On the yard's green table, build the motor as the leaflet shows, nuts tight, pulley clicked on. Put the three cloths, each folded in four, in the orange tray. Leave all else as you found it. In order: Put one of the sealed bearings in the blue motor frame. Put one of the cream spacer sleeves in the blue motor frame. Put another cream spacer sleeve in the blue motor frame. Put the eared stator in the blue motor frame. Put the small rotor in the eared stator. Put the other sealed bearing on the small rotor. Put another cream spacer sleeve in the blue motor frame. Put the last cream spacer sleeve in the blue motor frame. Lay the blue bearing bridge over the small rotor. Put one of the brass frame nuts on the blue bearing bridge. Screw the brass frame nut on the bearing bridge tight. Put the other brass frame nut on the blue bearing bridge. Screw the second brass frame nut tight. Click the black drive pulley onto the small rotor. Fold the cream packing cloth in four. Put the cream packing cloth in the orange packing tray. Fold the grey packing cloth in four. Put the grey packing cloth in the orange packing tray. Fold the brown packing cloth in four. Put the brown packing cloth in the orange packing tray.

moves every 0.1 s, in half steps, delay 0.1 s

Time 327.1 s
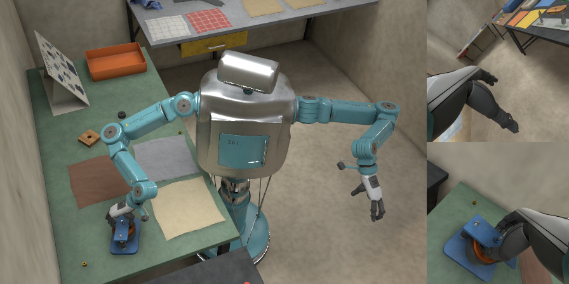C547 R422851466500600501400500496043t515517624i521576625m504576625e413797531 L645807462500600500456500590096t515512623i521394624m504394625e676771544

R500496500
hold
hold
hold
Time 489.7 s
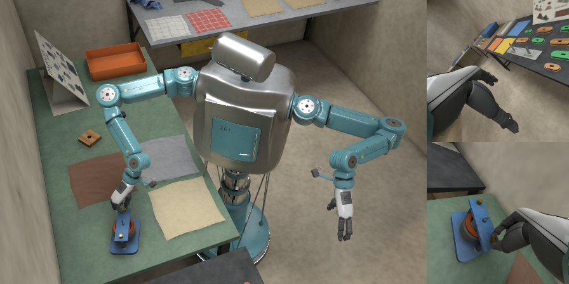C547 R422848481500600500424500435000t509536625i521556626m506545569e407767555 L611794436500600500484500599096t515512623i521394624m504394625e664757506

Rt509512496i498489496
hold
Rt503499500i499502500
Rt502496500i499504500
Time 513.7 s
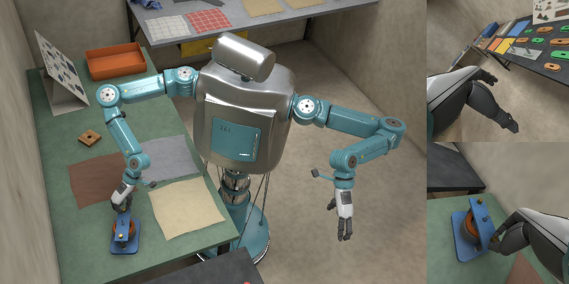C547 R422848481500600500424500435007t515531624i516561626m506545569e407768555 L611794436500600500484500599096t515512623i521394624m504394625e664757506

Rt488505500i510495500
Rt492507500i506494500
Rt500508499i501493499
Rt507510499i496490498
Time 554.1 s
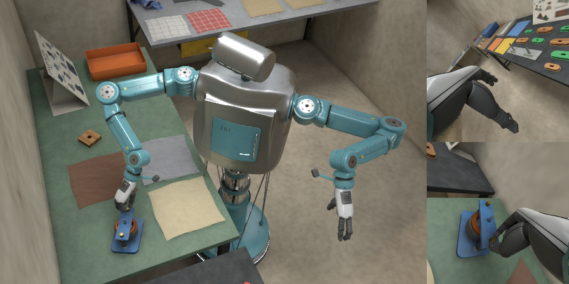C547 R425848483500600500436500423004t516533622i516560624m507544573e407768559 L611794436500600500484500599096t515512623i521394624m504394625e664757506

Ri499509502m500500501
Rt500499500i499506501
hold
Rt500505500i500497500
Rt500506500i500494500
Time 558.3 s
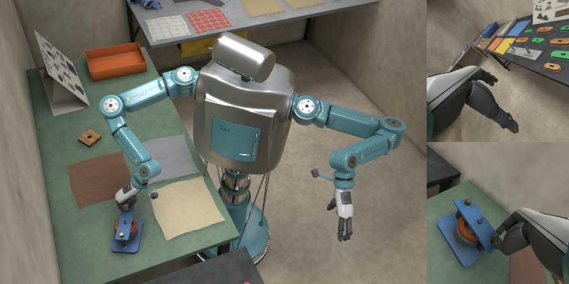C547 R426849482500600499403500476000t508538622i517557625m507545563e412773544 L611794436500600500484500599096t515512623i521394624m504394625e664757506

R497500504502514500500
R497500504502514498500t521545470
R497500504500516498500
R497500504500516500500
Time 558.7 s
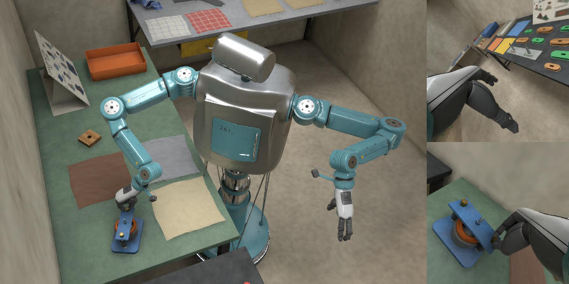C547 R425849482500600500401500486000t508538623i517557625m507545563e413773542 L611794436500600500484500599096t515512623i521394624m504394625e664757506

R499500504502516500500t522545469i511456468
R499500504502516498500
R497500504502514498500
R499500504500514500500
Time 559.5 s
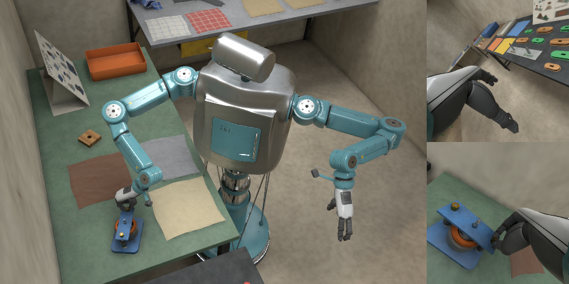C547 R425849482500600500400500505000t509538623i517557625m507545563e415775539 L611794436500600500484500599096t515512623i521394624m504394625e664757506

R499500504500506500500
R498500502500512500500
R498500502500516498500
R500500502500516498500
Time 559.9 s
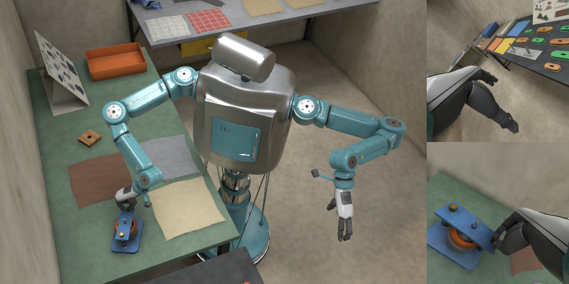C547 R425849482499600500400499509000t508538623i517557625m507545563e415775538 L611794436500600500484500599096t515512623i521394624m504394625e664757506

R500500502502516500500e506498489
R498500502502516500500
R498500502500516498500
R498500502500516498500
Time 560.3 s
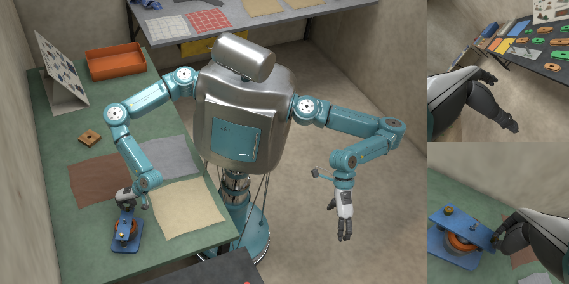C547 R425849482499600500402499520000t508538623i517557625m507545563e417775536 L611794436500600500484500599096t515512623i521394624m504394625e664757506

R498500502500516500500
R500500502500516500500
R498500502500516498500
R498500502500514498500
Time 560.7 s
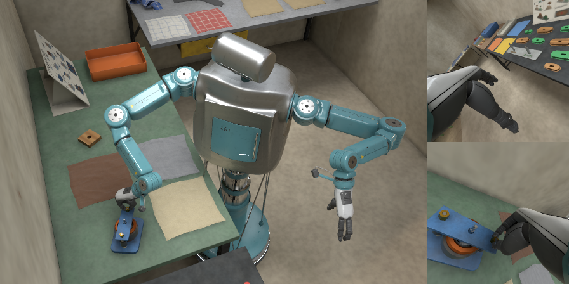C547 R425849482499600499405499532000t508538623i517557625m507545563e418776534 L611794436500600500484500599096t515512623i521394624m504394625e664757506

R500500502500514500500
R500500502502512500500
R500500502502508498500
R500500502500506498500
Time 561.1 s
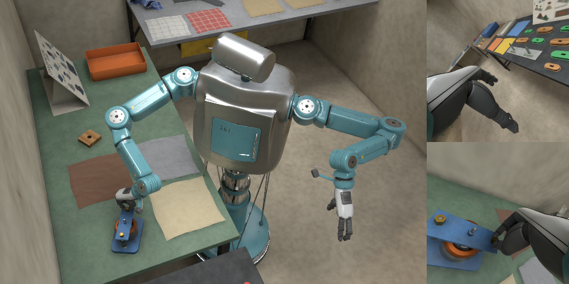C547 R425849482499600500408499538000t507538623i517556625m507545563e419777533 L611794436500600500484500599096t515512623i521394624m504394625e664757506

hold
R499500504500504498500
R499500504500506498500
hold
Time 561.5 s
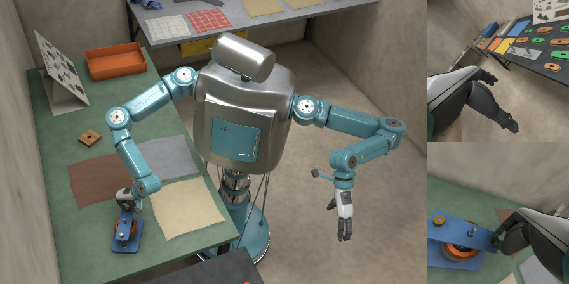C547 R425849482499600500409500541000t507538622i517556625m507545563e419777533 L611794436500600500484500599096t515512623i521394624m504394625e664757506

hold
R500500500500500500500
hold
hold
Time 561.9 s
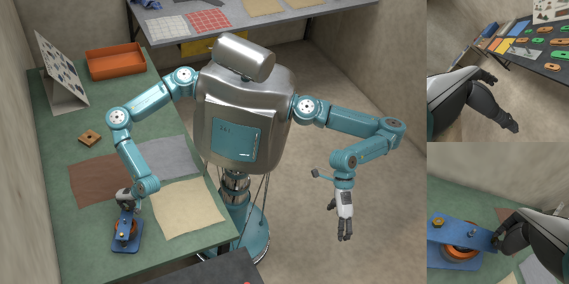C547 R425849482499600499409499542000t507538622i517556625m507545563e419777533 L611794436500600500484500599096t515512623i521394624m504394625e664757506

R500500502
Rt521542475i508461475
R500500502500494498500t510519494i502482493
R499500504502482498500t500499500i500501500
R501500504502472498500i500502500
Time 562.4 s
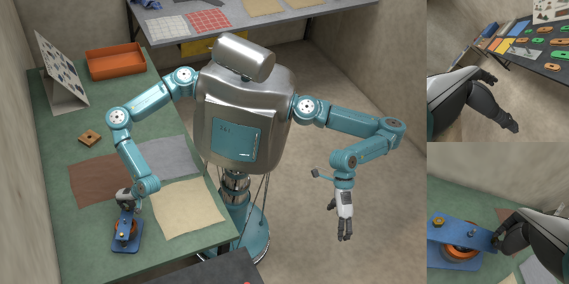C547 R425849482499600499408499540000t506537623i517556625m507545563e419777533 L611794436500600500484500599096t515512623i521394624m504394625e664757506

R503500507502466498500t501500499i500502500
R503498505500462500500t501499499i500502500
R501498504500462500500t501496500i500504500m500500501
R500492500500466500500t505489501i499510499m500500502
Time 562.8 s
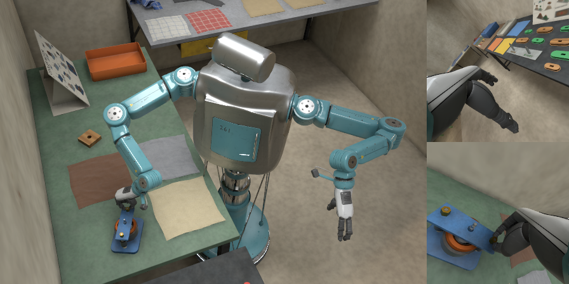C547 R425849483499600500402499517002t506535622i517560626m507545563e416776537 L611794436500600500484500599096t515512623i521394624m504394625e664757506

R500486500500472500500t506488502i498514500m500498507
R500478500500480500500t506491501i498509500m500498507
R500472500500488500500t504496501i499503500m499499508
R500470500500492500500e493478507
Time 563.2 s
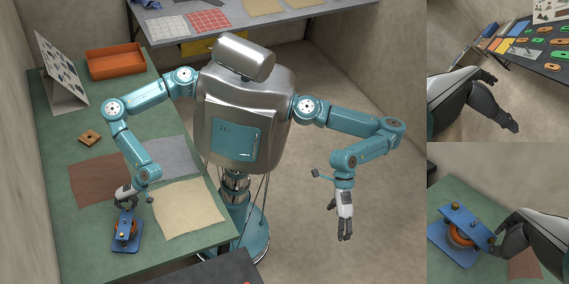C547 R425846483499600500400499497019t512524624i515572625m507543568e413774541 L611794436500600500484500599096t515512623i521394624m504394625e664757506

R500470500500494498500t502499500i500499500m500500504
R500478500t501500500
R500490500500500500500
hold
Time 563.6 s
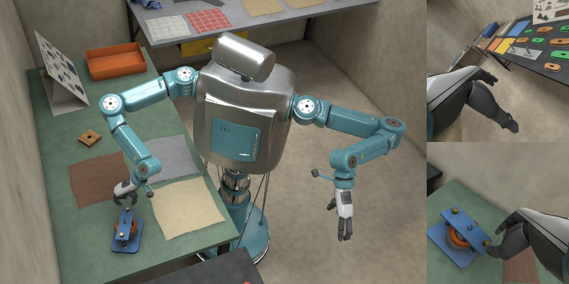C547 R425840483500600500400500492020t515522624i515572625m507543574e412770543 L611794436500600500484500599096t515512623i521394624m504394625e664757506

hold
hold
B500500494
B500500480
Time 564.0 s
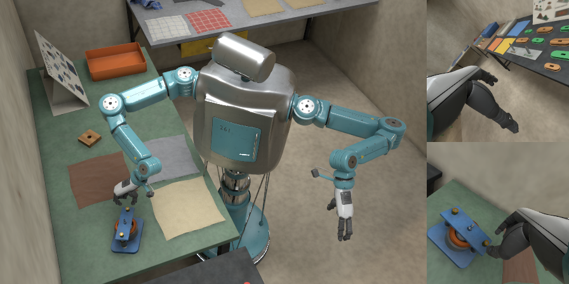C547 R425840483500600500400500492020t515522624i515571625m507543574e412770543 L611794436500600500484500599096t515512623i521394624m504394625e664757506

B500500464
B500500450
B500500440
B500500434
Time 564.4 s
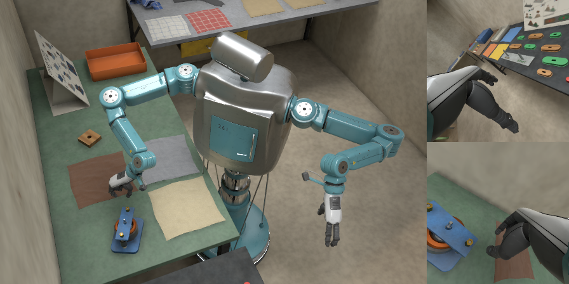C547 R418840495500600500400500502020t515522624i515571625m507543574e410770556 L598794430500600500494500600096t515512623i521394624m504394625e658757494

B500500432
B500500435
B500500442
B500500452
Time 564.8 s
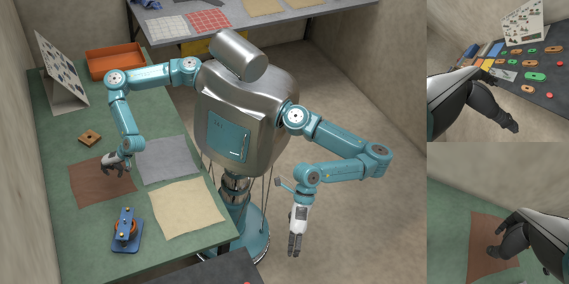C547 R406840522500600500403500523020t515522624i515571625m507543574e411770583 L569794421500600500514500599096t515512623i521394624m504394625e640757471

B500500466
B500500482
hold
hold
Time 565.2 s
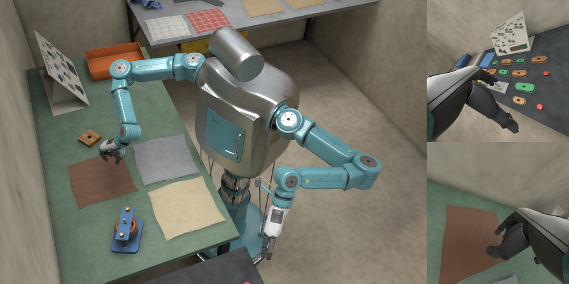C547 R402840537500600500406500533020t515522624i515571625m507543574e414770597 L552794419500600500525500597096t515512623i521394624m504394625e629757461

hold
hold
hold
Rt500499501i500502501
Rt500492502i501510502m499500511
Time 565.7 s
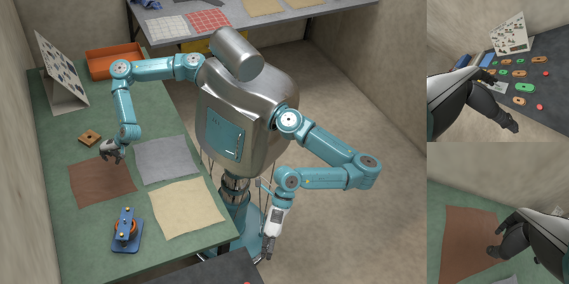C547 R402840537500600500406500533020t515522624i515572625m507543574e414770597 L553794419500600500525500597096t515512623i521394624m504394625e630757461

Rt500480502i502521502m498515535
Rt500471499i502528499m497537547
Rt501474497i504523497m498558538
Ri505513497m500544517
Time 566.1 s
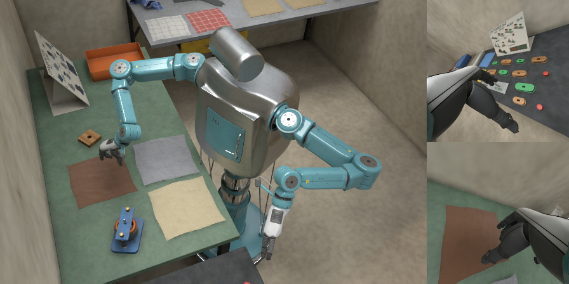C547 R402840537500600500406500533078t515495625i518600626m504576623e414770597 L553794419500600500525500597096t515512623i521394624m504394625e630757461

Rm500527502
Rm500513498
hold
R499500506t500505501i500492501m500493500
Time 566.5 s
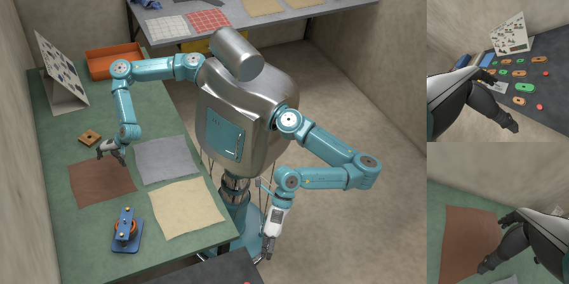C547 R402840537500600500406500533096t515488623i522606624m504604625e414770597 L553794419500600500525500597096t515512623i521394624m504394625e630757461

R496502514t500511501i500486501m500487500
R494504525t500513501i500486501m500487501
R490506539t500513500i500489500m500489500
R486506550t500505500i500496500m500495500
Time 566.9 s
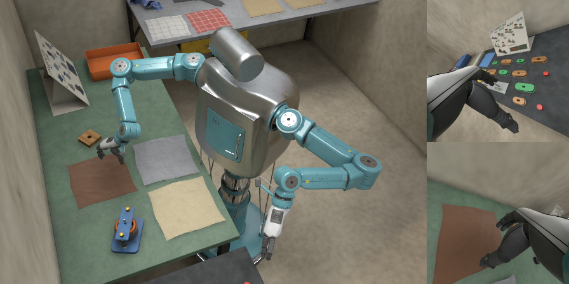C547 R401840541500600500406500533077t516500625i521591626m504592625e414770600 L553794419500600500525500597096t515512623i521394624m504394625e630757461

R484508560500502500500t500505500i500497500m500495500
R481510572t500505500i500498500m500499500
R477512583t500515500i499492500m500496500
R475512591500502500500t500502500i500499500m500499500
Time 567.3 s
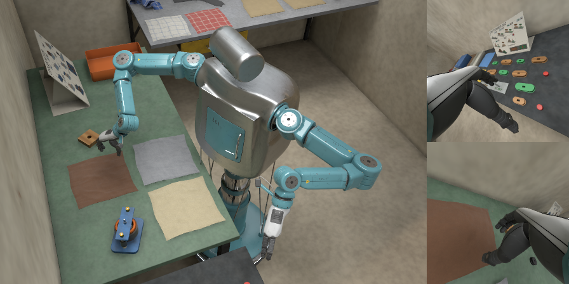C547 R397842554500600500406500534064t516507624i521586626m504587625e415769612 L553794419500600500525500597096t515512623i521394624m504394625e630757461

R475512593t500498500
R477512592m500501500
R479512592500502500500
R481514592
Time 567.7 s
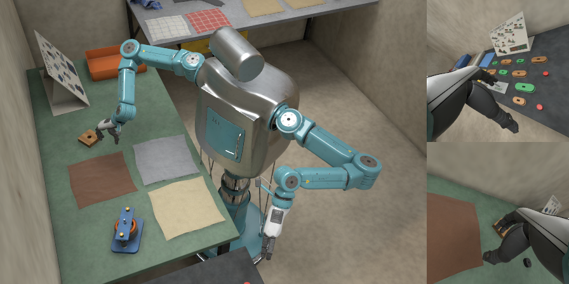C547 R392845574500600500406500535062t515508625i521586626m504586625e421767630 L553794419500600500525500597096t515512623i521394624m504394625e630757461

R483518595
R485520593
R489520593500502500500
R495522592
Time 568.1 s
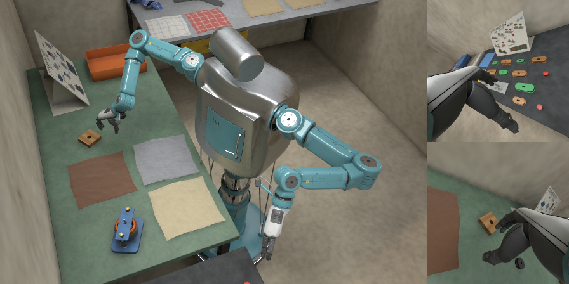C547 R388849594500600500407500536063t515508625i521586626m504586625e429764644 L553794419500600500525500597096t515512623i521394624m504394625e630757461

R499524593500502500500e541486545
R501526593e540488541
R504526592500502500500e539488535
R508528590e536486530
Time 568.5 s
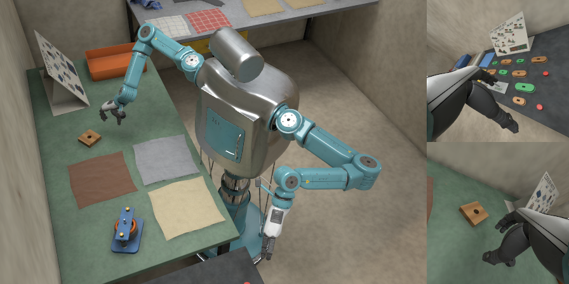C547 R388854614500600500407500537063t515508625i521586626m504586625e438760654 L553794419500600500525500597096t515512623i521394624m504394625e630758461

R512532591
R513530583500502500500
R512528575
R510522564
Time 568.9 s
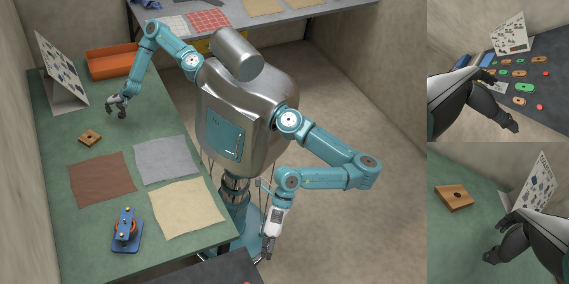C547 R391861634500600500407501538063t515508625i521586626m504586625e446757660 L553794419500600500525500597096t515512623i521394624m504394625e630757461

R510518554
R508514542
R505512529500502500500
R503508519
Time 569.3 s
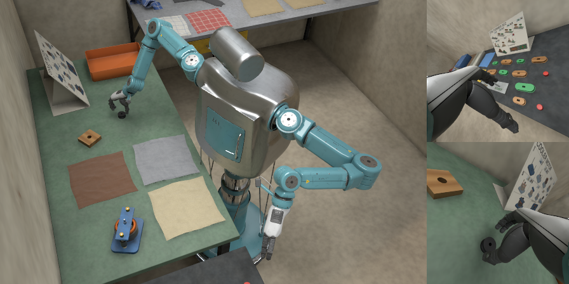C547 R392864643500600500408500538063t515508625i521586626m504586625e448757661 L553794419500600500525500597096t515512623i521394624m504394625e630757461

hold
R500500502
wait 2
R500504500
R500508500
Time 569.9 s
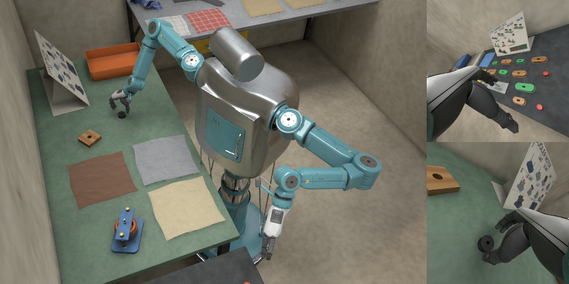C547 R393865645500600500408500539063t515508625i521586626m504586625e448757661 L553794419500600500525500597096t515512623i521394624m504394625e630757461

R500512500
R500516498
R500522498
R498526498502500502500e475510482
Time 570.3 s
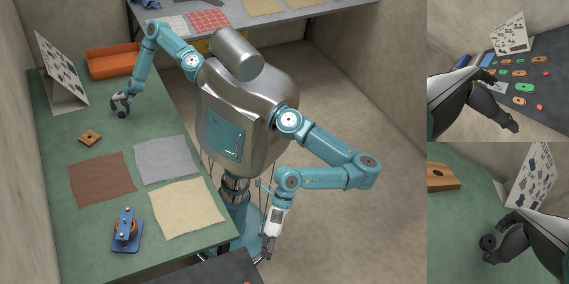C547 R393868645500600500408500539063t515508625i521586626m504586625e446758660 L553794419500600500525500597096t515512623i521394624m504394625e630757461

R498524500e475508482
R500520500e478506482
R502514500e484504487
R502510498e488502488
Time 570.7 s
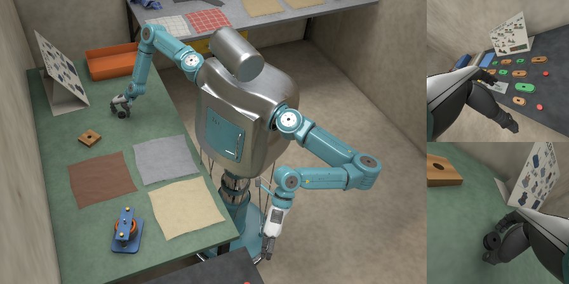C547 R392873644499600500408499539063t515508625i521586626m504586625e441760656 L553794419500600500525500597096t515512623i521394624m504394625e630757461

R500506500
hold
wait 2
Rt500505500i500496500m500495500
hold
